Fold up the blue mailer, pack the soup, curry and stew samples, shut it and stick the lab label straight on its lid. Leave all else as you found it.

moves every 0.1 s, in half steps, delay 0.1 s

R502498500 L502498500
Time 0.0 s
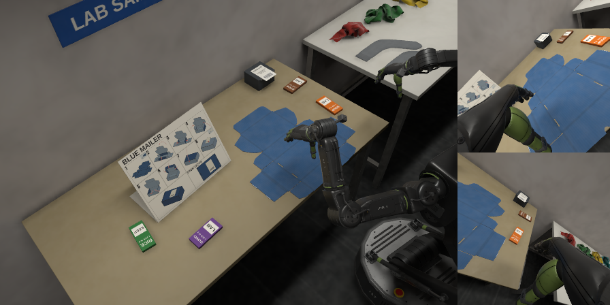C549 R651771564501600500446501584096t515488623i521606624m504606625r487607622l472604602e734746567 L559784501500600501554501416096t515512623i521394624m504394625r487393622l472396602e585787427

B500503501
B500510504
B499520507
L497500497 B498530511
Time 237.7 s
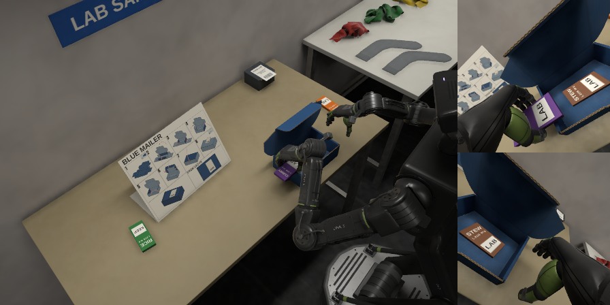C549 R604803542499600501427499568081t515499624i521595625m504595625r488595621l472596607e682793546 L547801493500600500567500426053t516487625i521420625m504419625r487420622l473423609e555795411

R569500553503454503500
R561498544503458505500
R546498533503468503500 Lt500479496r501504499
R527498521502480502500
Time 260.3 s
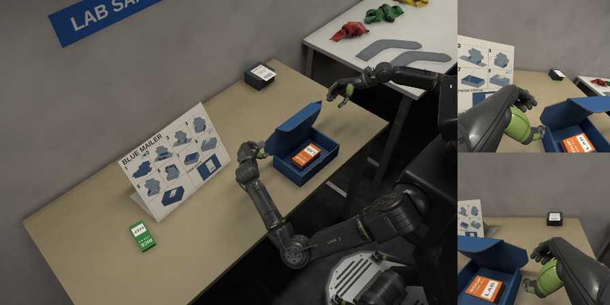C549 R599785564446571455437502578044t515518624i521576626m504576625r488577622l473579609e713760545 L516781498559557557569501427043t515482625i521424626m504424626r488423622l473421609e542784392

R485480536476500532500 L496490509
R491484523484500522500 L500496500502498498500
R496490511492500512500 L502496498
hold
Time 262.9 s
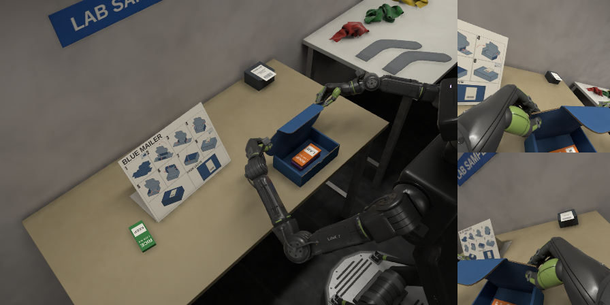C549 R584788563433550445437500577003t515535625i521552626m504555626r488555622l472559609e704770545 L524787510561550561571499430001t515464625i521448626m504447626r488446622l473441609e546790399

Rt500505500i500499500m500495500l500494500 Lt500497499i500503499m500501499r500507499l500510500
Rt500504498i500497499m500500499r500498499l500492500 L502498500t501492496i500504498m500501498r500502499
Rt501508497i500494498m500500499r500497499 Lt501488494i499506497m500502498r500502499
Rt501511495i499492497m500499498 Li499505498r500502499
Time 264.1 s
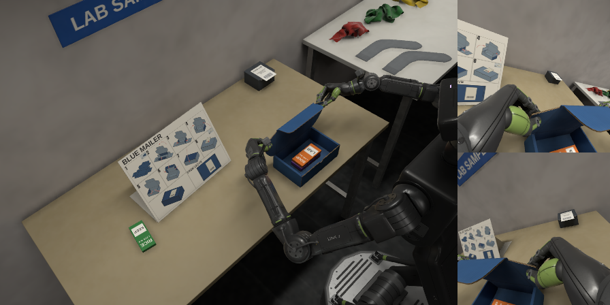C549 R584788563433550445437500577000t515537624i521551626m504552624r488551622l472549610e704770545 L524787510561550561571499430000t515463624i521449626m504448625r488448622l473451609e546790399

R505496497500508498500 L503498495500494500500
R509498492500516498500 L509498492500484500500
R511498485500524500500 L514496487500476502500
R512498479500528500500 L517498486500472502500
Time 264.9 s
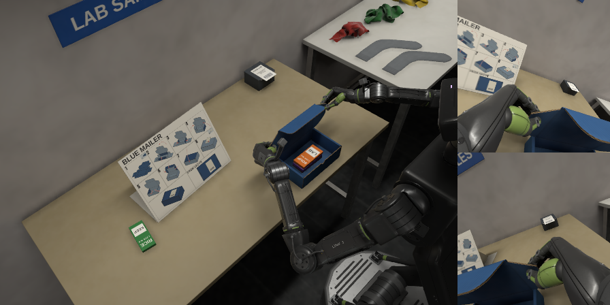C549 R587788559418551473469500595000t515537624i521550625m504552624r487552623l472549610e709776541 L528787506534550579592501460000t514463624i521450625m504448625r487447622l473451609e552797391

R500500473498536500500 L528500498500464498500
R500500471498536502500 L529500500500464498500
R498502470498536502500 L531500501500466500500
R496502470498536500500 L531500503500466500500e544534544
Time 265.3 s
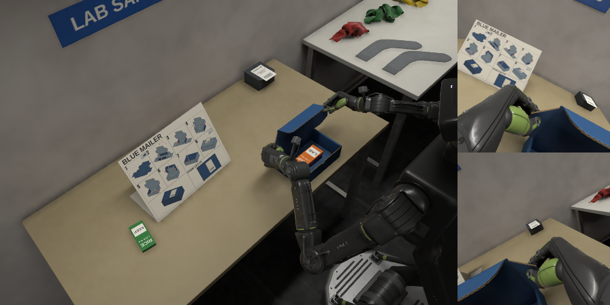C549 R588788555413550497496499600000t515538624i521551626m504552624r488551622l472549610e703787536 L532786505512550586599501486000t515462624i521449626m504448625r488448622l473451609e562806397

R493502469498536498500 L532502505500466498500e546530551
R491504467498534500500 L533502509500466498500e549528557
R486504464500534500500 L535502513500466500500e550522561
R482506463500534498500 L538504516500466500500e539512559
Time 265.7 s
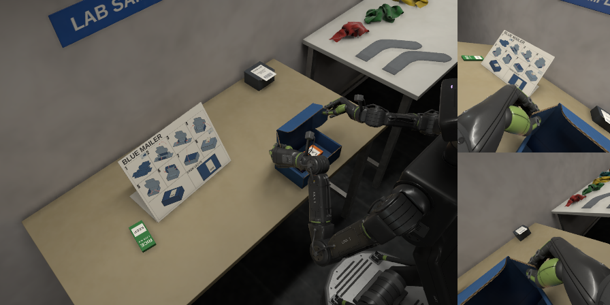C549 R587788550415549520523499597000t516538624i521552626m504552624r488549621l472549610e689796530 L537786506488550586599500513000t515462624i521448626m504449625r488450621l473451609e572812408

R479506468498528498500r500500499 L534504517500472500500e527504551
R480506472498520498500 L530504518500482500500
R478506474500512498500m500500501 L527504521498488498500m500501500
R478506476500508498500 L525504521498492498500
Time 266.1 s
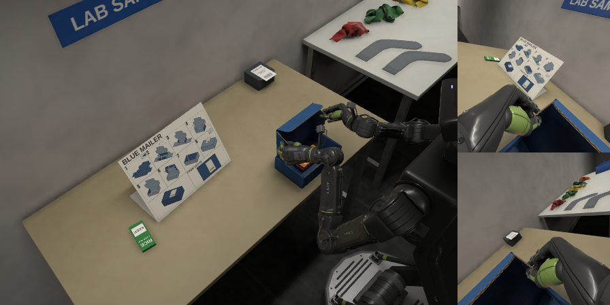C549 R584788546420549534539500592000t517538624i521554626m504552624r488549620l472549610e678799526 L541787508474549583596500530000t517462624i522446627m504449624r488450621l473451609e576813415

R483510477500506500500e473504487 L524506515500494502500
R488512474502502502500t498509497r500501501e485506489 L526510509503496503500
R498518470505498505500e504512489 L529516502507502505500
R506524470508496509500 L529522494510504508500t497490497i499512496
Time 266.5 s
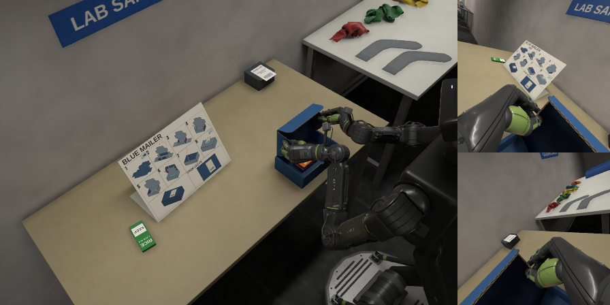C549 R583788543421546541545498589003t518537624i521557627m504554626r488550621l472549610e672800523 L545787509467546582593502537003t517463624i522443627m504447626r488450621l473451609e581813419

R508530470510496508500 L528528490510506510500
R508532472510496508500t496509497m500497498 L527530490510506508500
R509536474510494506500 L525534491508506509500
R507538476510494506500 L523536493508506509500
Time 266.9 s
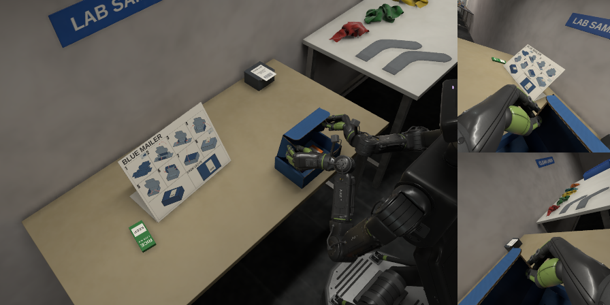C549 R587792537418533546546493588003t516537625i522557627m504553625r488550621l472549610e679804520 L549791504463534586593507537003t516463625i522443627m504447626r488450621l473451609e585818408

R504540479510494506500e533526470 L522536495508506509500e505504456
R502538481508494507500e530526469 L518536496508506509500
R501536485507494505500 L514534497508506509500
R503534487509494504500 L514530497506508507500
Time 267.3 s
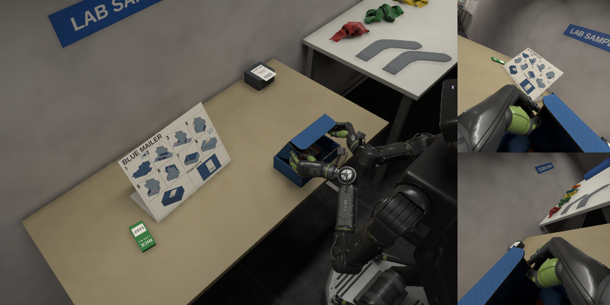C549 R589797534415524547546490588004t515537625i522558628m504553625r488550621l472549610e684808516 L552796501461525589592511537004t515463624i523442628m504447626r488450621l473451609e586819400

R506530489509490504500t500509497i498484495m501499500 L511528496504510507500i498515495
R507528492507488503500 L509526494504512507500
R507522496506486499500 L503522493499514506500
R509516502505484495500 L497514495497516505500
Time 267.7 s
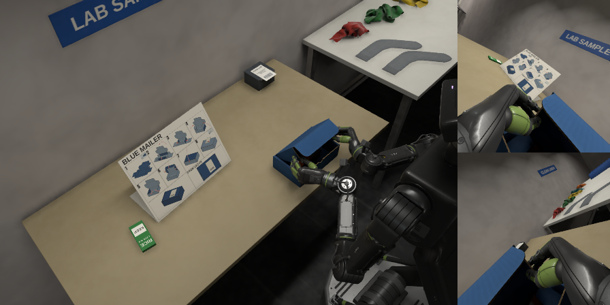C549 R592802533412517544541485590003t515536625i521557627m504553625r488550621l472549610e692809516 L553801499465517592593516532004t514463624i522442628m504448626r488450621l473451609e585818391

R507512503503484493500 L497510495495516503500
R504510501501488494500m500498499 L497508497495514503500
R502508500501492496500 Lt502490497i498514495m501502499
hold
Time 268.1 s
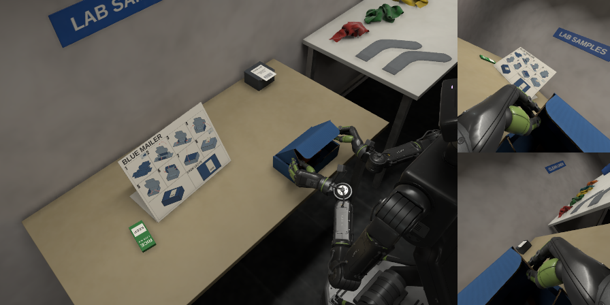C549 R594803534409518538534482592002t514537624i521555627m504552625r488550621l472549610e698806519 L552802497472518594595519525003t514463624i522443627m504448625r488450621l473451609e581816385

hold
Lt501492497i498512496m500502499
Lt500496499i499505499m500501500
Lt500501500i500499500m500499500r500499500l500499500
Lt500503500i501497500m500497500r500497500l500497500
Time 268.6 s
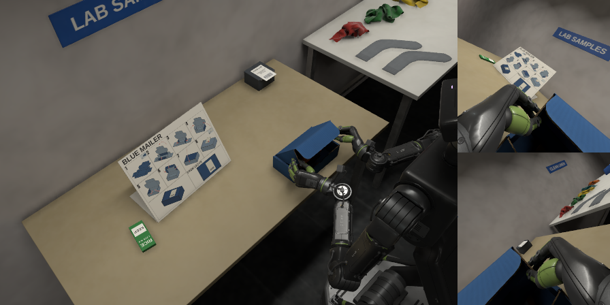C549 R594803534409517537534481592002t515537624i521555627m504552625r488550621l472549610e698806519 L552802497472518594595518525004t515464625i522443627m504448626r488450621l473451609e581816385

Lt499504500i500495500m500495500r500495500l500495500
Lt499513499i500484498m500486500r500487500l499478501
Lt500526499i500473497m500475500r500476501l499472500
Lt500525499i500469493r500471501l500471500
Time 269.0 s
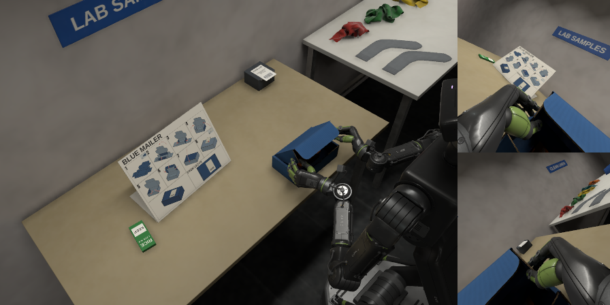C549 R594803534409518537534482592001t515537624i521554627m504552625r488550621l472549610e698806519 L552802498473519594595518524033t515478624i522429627m504432626r488436622l472431611e581816385

Lt500514500i499475494m500483500r500480500l501484499
Li499494500m500491500r500489499
Li500505503l501497499
hold
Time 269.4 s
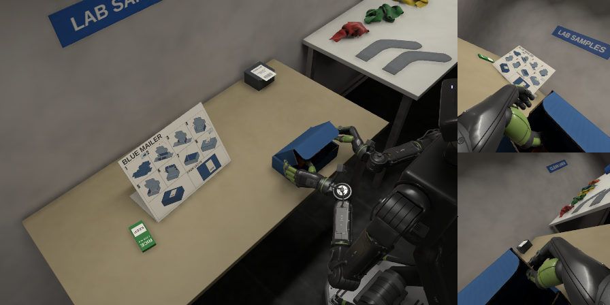C549 R593803534409518537534482592002t515537624i521554627m504552625r488550621l472549610e698806519 L552802498473519594595518524065t515493624i521410624m504415626r488415621l473414610e581816385

hold
Li500502500
L501498496
L502494483500504500500
Rt502510497i500487495m499500500 L505490466498508502500
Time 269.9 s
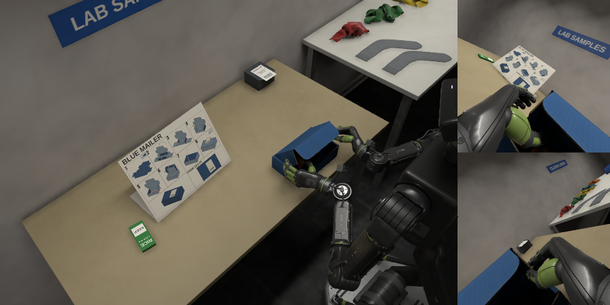C549 R593803534409518537534482592001t515536624i521554627m504552625r488550621l472549610e698806519 L553802497473519594595518523063t515493624i521415625m504415625r488414621l473413609e580815384

L503484440495514505500e463462424
L499474420491522506500
Rt500510497m501499499 L498468435486528511500
L496470464481530518500
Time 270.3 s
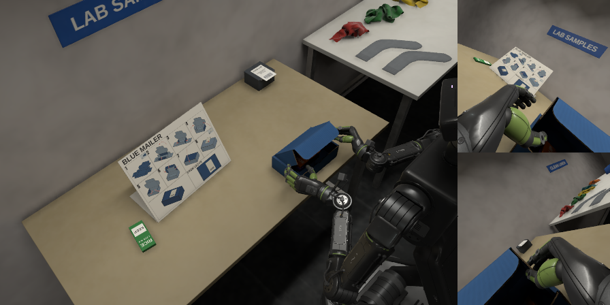C549 R593804534409518537534482592002t516536624i523554627m503552625r488550621l472549610e698806519 L553799486483522596597522512063t515493624i521415625m504415625r488414621l473413609e573807369

L497474488478530523500
L499476504474530524500
L500476508473530526500
L500476508475530526500
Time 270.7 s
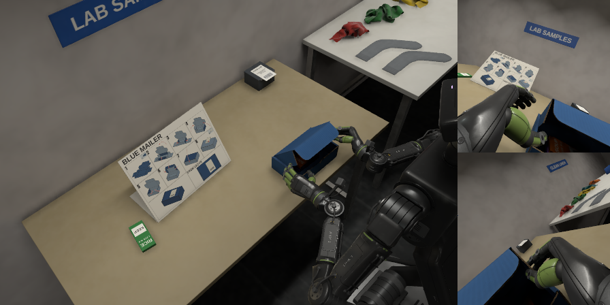C549 R593804534409518537534482592001t516536624i523554627m505551624r488550621l472549610e698806519 L553793482502539592590539482063t515493624i521415625m504415625r488414621l473413609e556787359

L502478508475530526500
L502478508473530526500
L502476508473530526500
L502476508475530526500
